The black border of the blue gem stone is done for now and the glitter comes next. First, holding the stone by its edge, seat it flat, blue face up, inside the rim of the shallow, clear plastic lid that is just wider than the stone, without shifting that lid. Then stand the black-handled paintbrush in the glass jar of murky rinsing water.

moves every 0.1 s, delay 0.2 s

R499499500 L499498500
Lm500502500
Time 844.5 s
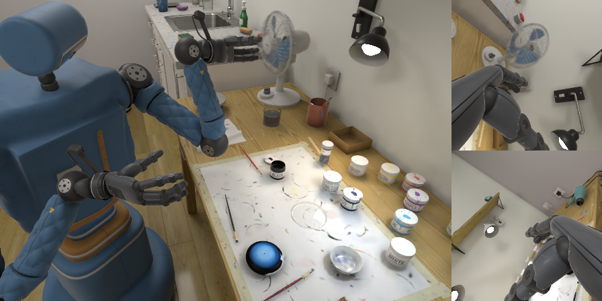C536 R466600372584486552553497415096t517487622i529606624m506607625r482607621e371658327 L521563473599490503499457410096t517513622i529394624m506393625r482393621e487633443

L498499500m500519499r501511502
Lm500544486r504542495
Li500501500m500556464r505564468
Lm500544457r504554450
Lm500521467r501527455
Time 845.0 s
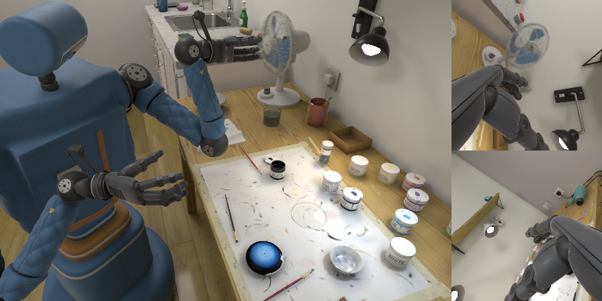C536 R466601372584486552553497415096t517487622i529606624m506607625r482607621e371658327 L520563473599490503499457410087t517513622i529394624m506424619r484419621e487633443

L499498501
Lm500502493r500501492
Lm500500495r500500495
L499497499501499500500r500499496
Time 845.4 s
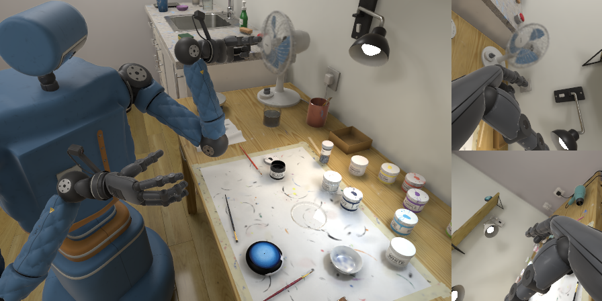C536 R466601372584486552553497415096t517487622i529606624m506607625r482607621e371658327 L521563473600491503499457410071t517513622i529395624m506456579r487461572e487633443

L499495497503499500500
L499491493506498500500
L499486489509496500500e500498497
L500481485513494500500e497498490
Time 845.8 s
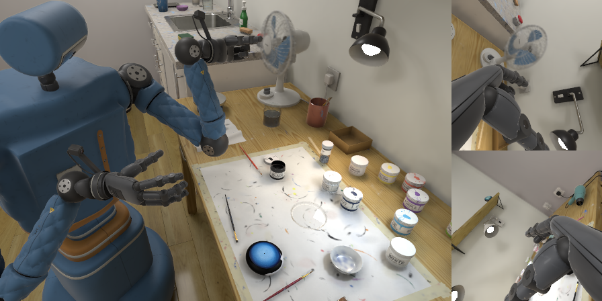C536 R466601372584486552553497415096t517487622i529606624m506607625r482607621e371658327 L521562471599491505501461408071t517513622i529395624m506456575r487460567e487632444

L501478481515494499500e497498492
L501477479516494498500
L500477480517494497500
L501478480517494496500
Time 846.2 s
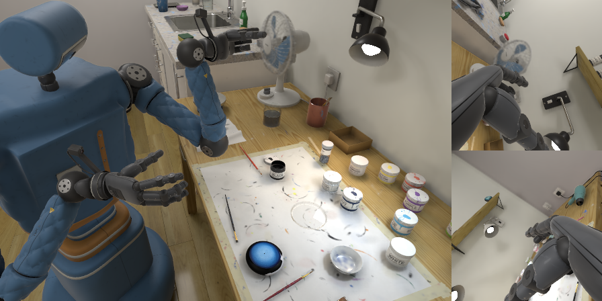C536 R466600372584486552553497415096t517487622i529606624m506607625r482607621e371658327 L521554465599489511508479403071t517513622i529395624m506456575r487460567e487631441

L501479479517495496500e501502503
L501480479516496495500e497504498
L501481478516496494500e498505502
L500483478517497493500
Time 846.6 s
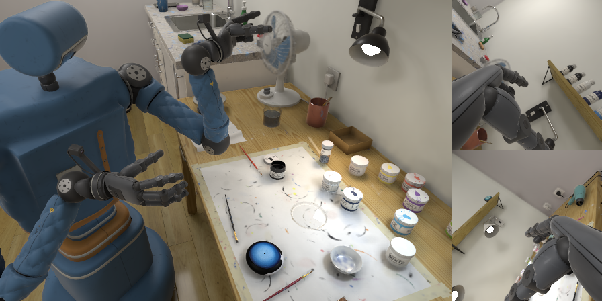C536 R466601372584486552553497415096t517487622i529606624m506607625r482607621e371658327 L522545455597480515517505401071t517513622i529395624m506456575r487460567e488630443

L500484478517498493500
L501486478516498492500
L501488478516499492500
L501490477516500492500
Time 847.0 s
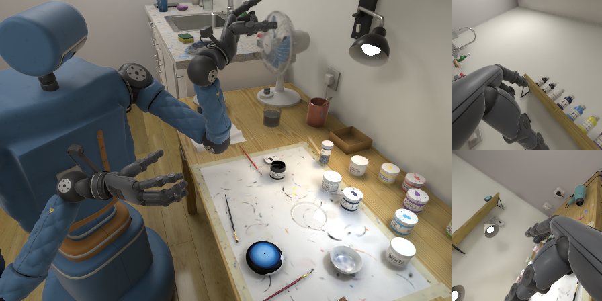C536 R466601372584486552553497415096t517487622i529606624m506607625r482607621e371658327 L523537445593467513523527407071t517513622i529395624m506456575r487460567e489631446

R499498501 L500492477516501491500
L500495477516502491500
L500498477516503492500e504502524
L500501477515504492500e504501525
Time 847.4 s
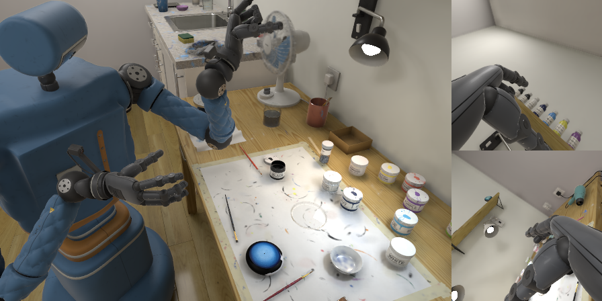C536 R466600372584486552553497415096t517487622i529606624m506607625r482607621e372658327 L524533433587451501528548417071t517513622i529395624m506456575r487460567e491633456

L500503476515505492500
L500505476516506492500
L500508476516506493500
L500512476516506494500
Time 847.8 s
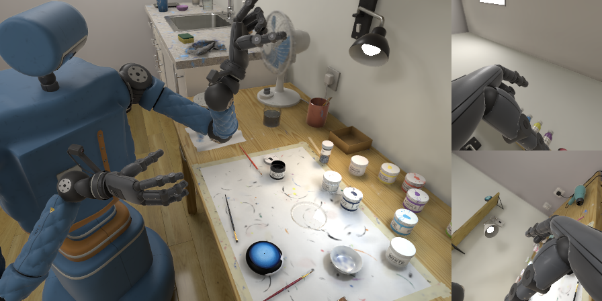C536 R466600372584486552553497415096t517487622i529606624m506607625r482607621e372658327 L524535421580443483529563429071t517513622i529395624m506456575r487460567e492634467

L500513476515507494500
L500516477515508494500
L499518477516508495500
L499520477516508496500
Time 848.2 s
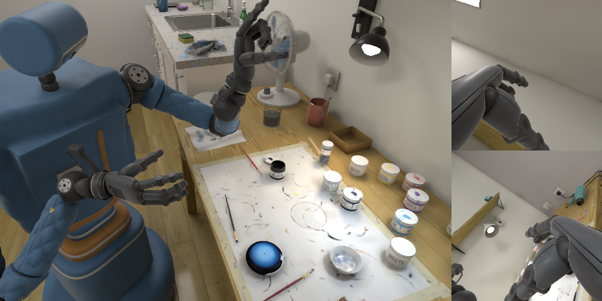C536 R466600372584486552553497415096t517487622i529606624m506607625r482607621e372658327 L524541410572443461529576442071t517513622i529395624m506456575r487460567e492633477

L499522476516508496500
L499524477516508497500e500492519
L499525478516508498500e501491517
L498526478516508499500e500492514
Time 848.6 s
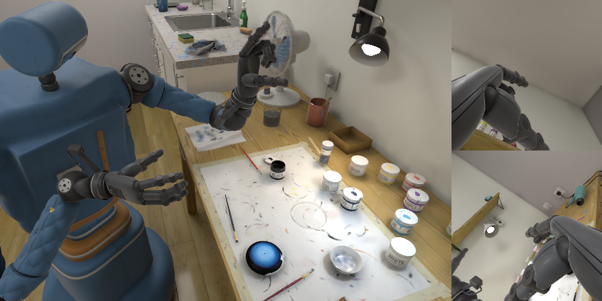C536 R466600372584486552553497415096t517487622i529606624m506607625r482607621e372658327 L524551400564450442528586457071t517513622i529395624m506456575r487460567e491632484

L499528478516507499500e500493512
L499529479517507499500
L498530479517507500500
L498530480517507500500
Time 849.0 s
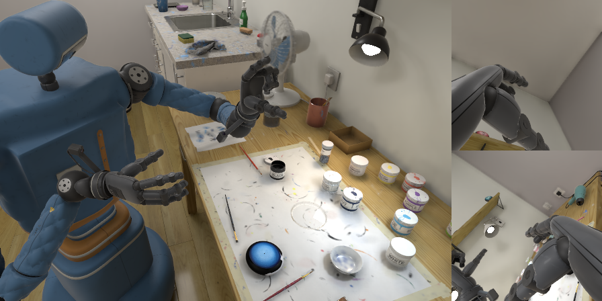C536 R466600372584486552553497415096t517487622i529606624m506607625r482607621e371658327 L524564389556465424526594476071t517513622i529395624m506456575r487460567e491629491

L498530480517506500500
L498530480517505501500
L498530481517505501500
L498530482518505501500
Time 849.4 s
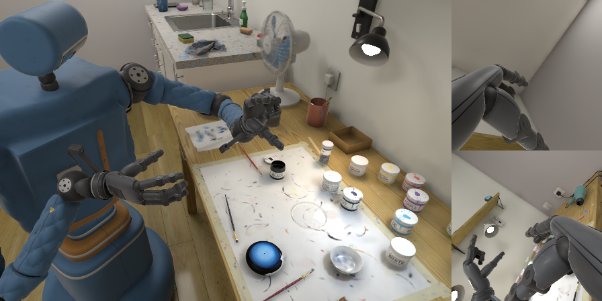C536 R466600372584486552553497415096t517487622i529606624m506607625r482607621e371658327 L524579379548487413524597499071t517513622i529395624m506456575r487460567e492626494

L498530483518504501500
L497530483518504501500e506490496
L497529483518503501500e506490494
L498528484518502501500e505494492
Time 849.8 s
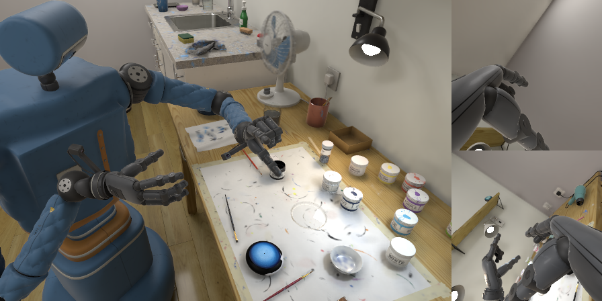C536 R466600372584486552553497415096t517487622i529606624m506607625r482607621e372658327 L523597370541515410523594527071t517513622i529395624m506456575r487460567e494622494

L497527485518502501500e504498489
L497527485518502501500e500512484
L496524486518501501500e497520480
L496525487518500501500e498515480
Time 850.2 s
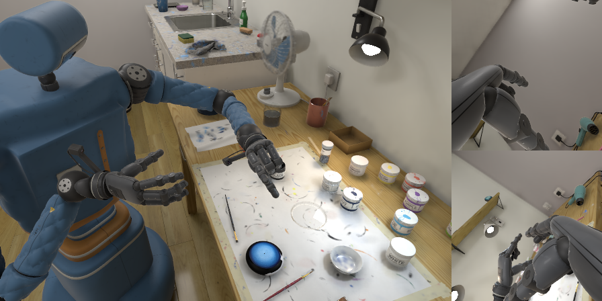C536 R466600372584486552553497415096t517487622i529606624m506607625r482607621e372658327 L523610363538540417523583550071t517513622i529395624m506456575r487460567e495622489

L498523488518500500500e502504481
L498522489518500499500
L497520490518499499500
L497519490518499499500
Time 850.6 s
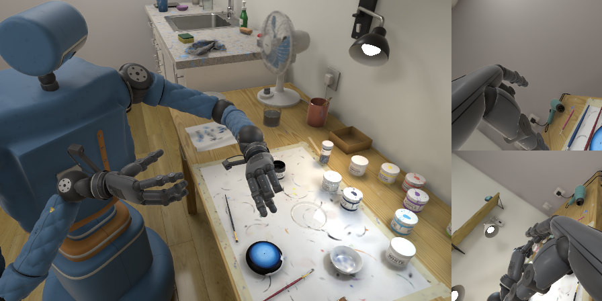C536 R466600372584486552553497415096t517487622i529606624m506607625r482607621e372658327 L523623358537562431523566571071t517513622i529395624m506456575r487460567e495626481

L497517491518499499500
L498516492518498499500
L497514493518498498500
L498512493518498497500
